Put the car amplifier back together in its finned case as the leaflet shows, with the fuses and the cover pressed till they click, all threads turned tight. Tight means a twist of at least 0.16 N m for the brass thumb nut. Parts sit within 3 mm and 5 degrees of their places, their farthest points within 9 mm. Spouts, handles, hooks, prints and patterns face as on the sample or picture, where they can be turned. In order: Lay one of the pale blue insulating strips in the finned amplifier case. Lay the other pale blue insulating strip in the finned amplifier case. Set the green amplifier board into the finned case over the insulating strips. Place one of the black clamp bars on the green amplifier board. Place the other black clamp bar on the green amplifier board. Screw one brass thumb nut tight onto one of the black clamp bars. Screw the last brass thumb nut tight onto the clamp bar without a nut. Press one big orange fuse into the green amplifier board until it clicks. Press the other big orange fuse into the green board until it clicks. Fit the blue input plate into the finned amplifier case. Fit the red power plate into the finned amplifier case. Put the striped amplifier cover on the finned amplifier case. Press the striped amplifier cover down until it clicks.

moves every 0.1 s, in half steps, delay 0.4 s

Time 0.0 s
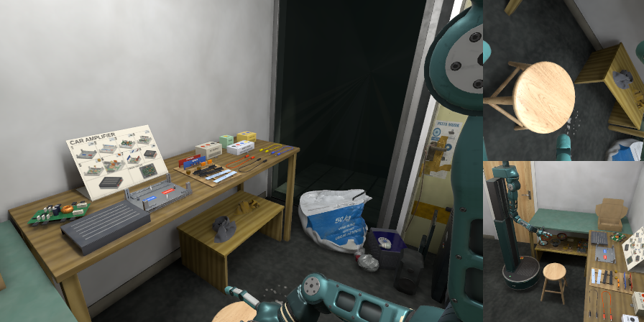C521 R499653362440562551540468586148t500416653i573542653m427542653e576581302

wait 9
R502496501
R506482509493504503500t500506500i495497500m505497500
R515464518486508503500t500512500i490494500m510494500
R518448528481512505500t500511500i490494500m510494500
R521438531478514505500t500509500i491495500m509495500
R523432535476516509500t500506500i491495500m509495500
R525428539474516508500t500505500i491495500m509495500
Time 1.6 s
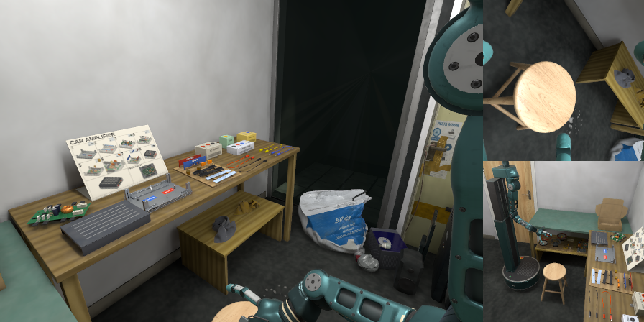C521 R500651363440563550542472586144t500420653i569540653m431540653e576581301

R527424540474516508500t500505500i491495500m509495500
R527422540471516508500t500507500i491495500m509495500
R527424540471518508500t500508500i490494500m510494500
R527426540474516508500t500508500i490494500m510494500
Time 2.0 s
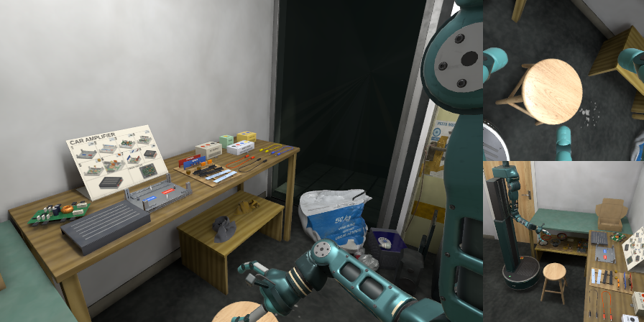C521 R505637370442568544552489585116t500432653i557533653m443533653e573581299

R525430536476514509500t500508500i490494500m510494500
R522436532477514507500t500508500i490494500m510494500
R520446529481514505500t500508500i489494500m511494500
R517458522483510504500t500510500i489494500m511494500
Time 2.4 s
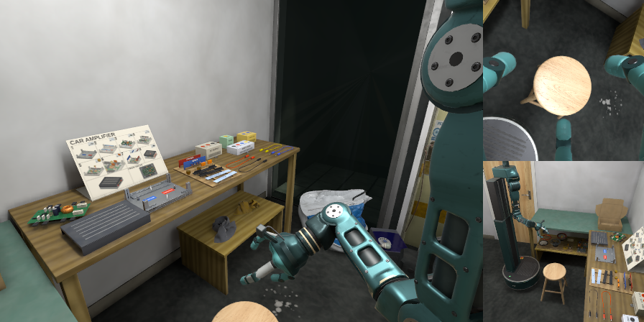C521 R512620379443574537562510577093t500441653i545526653m455526653e567582305

R509476512491506504500t500512500i489494500m511494500
Rt500512500i495497500m505497500
R498500499500500500500t500513499i496497499m504497499
R498500499t500504499i497498499m503498499
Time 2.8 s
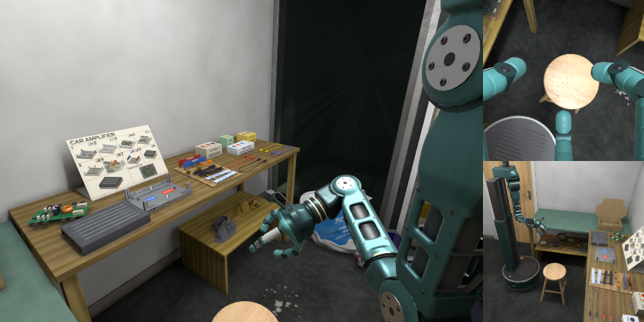C521 R516607385443576530569524568067t500451653i533519653m467519653e565583315

R500500500t500508497i486492495m514492495
Rt500503500i499500500m501500500
Rt500503501 B500500499
Rt500502501 B500500496
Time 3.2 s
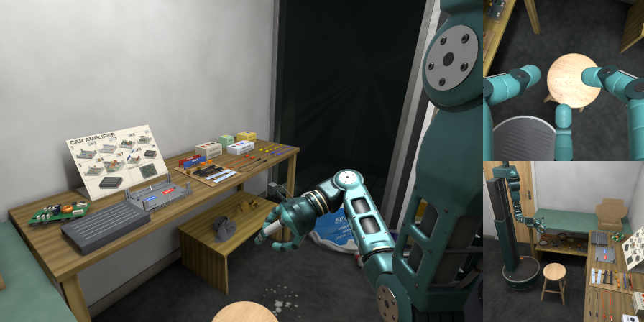C521 R517605386443577529570527566044t500467652i525514653m475514653e565583318

Rt500506498i492495497m508495497 B500500491
Rt500501500i501501500m499501500 B500500487
Rt500500501 B500500486
Ri505503502m495503502 B500500488
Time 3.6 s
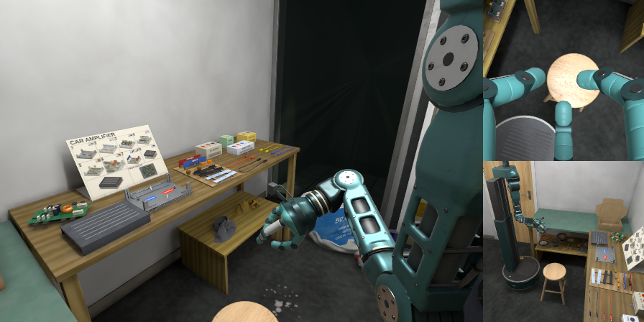C521 R517605386443577529570527566037t500471652i522513652m478513652e565583318

B500500491
hold
hold
hold
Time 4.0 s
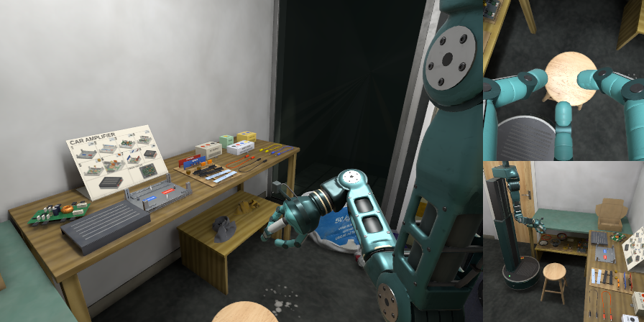C521 R520605388444577531572527564036t500473652i522513652m478513652e566583318

B500500500
hold
hold
hold
hold
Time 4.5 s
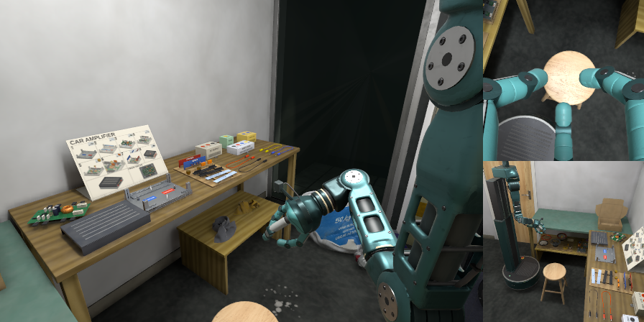C521 R521605389444577532573527563038t500473653i524514653m476514653e566583318

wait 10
B496500500
B484500500
B468500500
B455500500
B449500500
B448500500
B454500500
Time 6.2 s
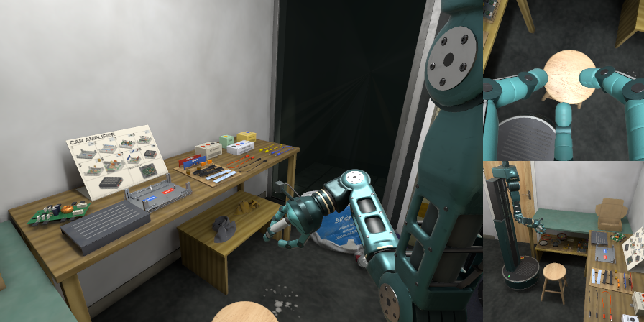C521 R522606388444577531573527563038t500473653i524514653m476514653e568583316

B466500500
B482500500
B495500497
B501500491
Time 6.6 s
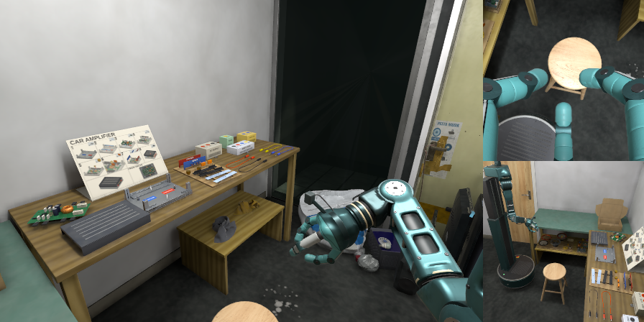C521 R541605370444576532573527563038t500473653i524514653m476514653e586583298

B502500481
B501500471
B500500462
R506498499 B499500455
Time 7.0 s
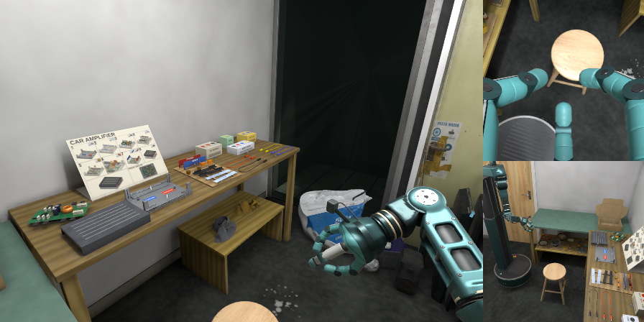C521 R546605366444577532573527563038t500473653i524514653m476514653e590583295

B499500448
B500500440
B500500434
B500500429
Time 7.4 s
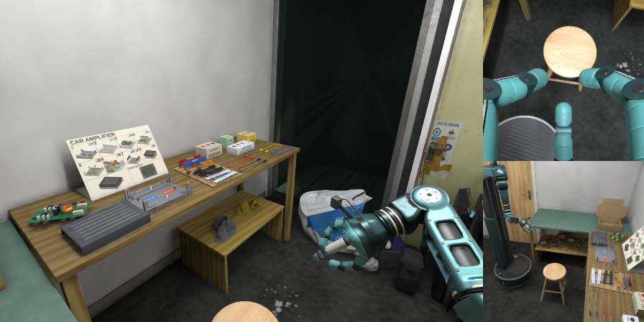C521 R554605371448577537579527555038t500473653i524514653m476514653e591583297

B500500426
B500500422
B500500420
R500500500 B500500419
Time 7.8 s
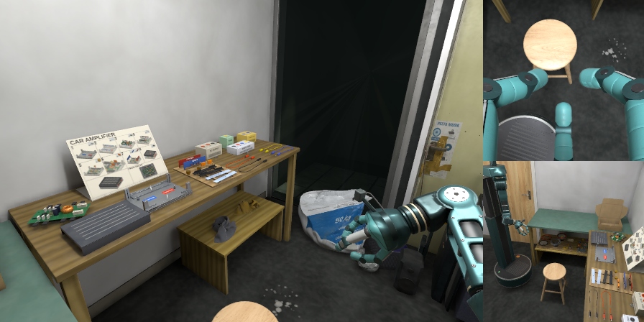C521 R569605378454577545587527542038t500473653i524514653m476514653e594583298

B500500419
B500500420
B500500422
B500500426
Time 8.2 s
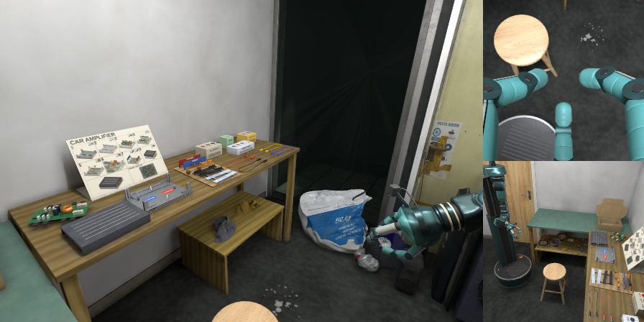C521 R593605384466577554594527521038t500473653i524514653m476514653e599583300

B500500430
B500500435
B500500441
B500500448
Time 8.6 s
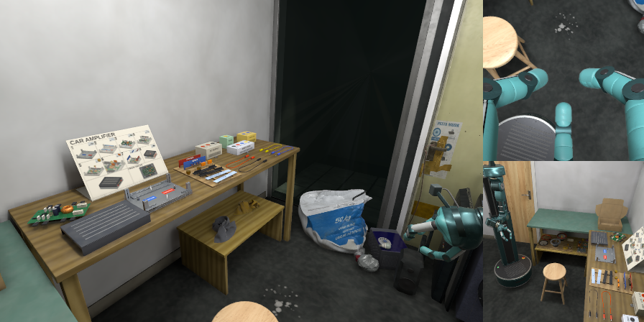C521 R621605383482577561596527495038t500473653i524514653m476514653e605583301

B500500456
B500500465
R497500501 B500500473
B500500482
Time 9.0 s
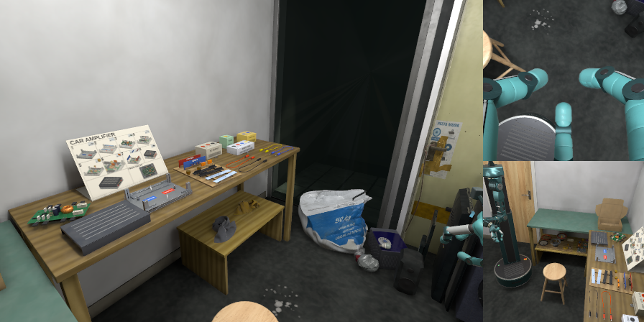C521 R641605377494577564593527477038t500473653i524514653m476514653e609583300

B500500492
B502500498
B507500501
B514500501
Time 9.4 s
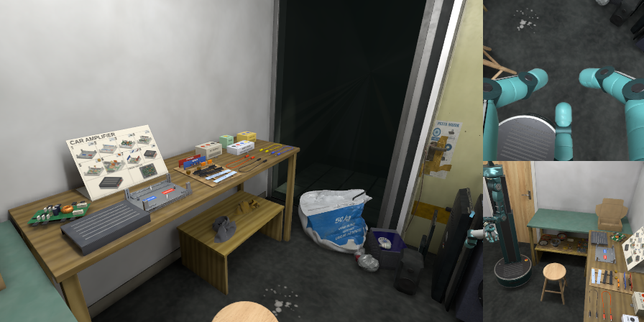C521 R650605373500577564591527468038t500473653i524514653m476514653e610583300

B520500501
B526500500
B533500500
B539500500
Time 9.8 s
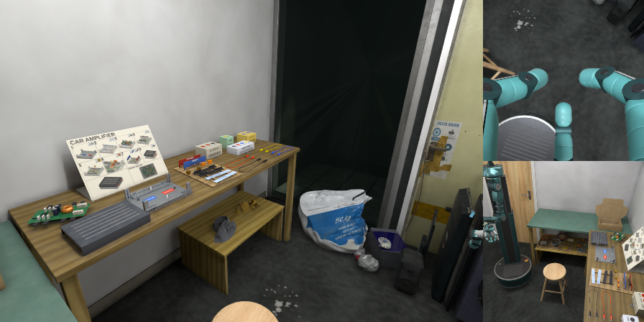C521 R651605373501577564590527466038t500473653i524514653m476514653e611583301

B544500500
B548500500
B553500500
B558500500
